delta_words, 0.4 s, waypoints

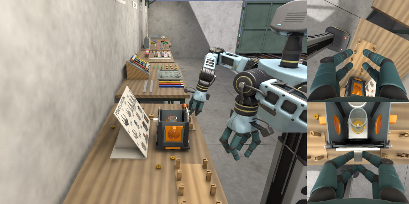R 217 482 993, -24 97 1, 3 0 100, 12, tips 18 -13 130, 19 15 131, -19 5 130, -19 -5 130. L 257 380 508, 0 100 0, -94 0 -35, 22, tips 19 19 131, 19 -19 131, -19 -19 131, -19 19 131. Base. Camera 676, 0 39 92, 100 0 0

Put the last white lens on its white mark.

R down 47 tipaway 0 close 12t500515493i500477488m500480488r500520488 L right 0 open 1t500500500i500500500m500500500r500501500 B500500500
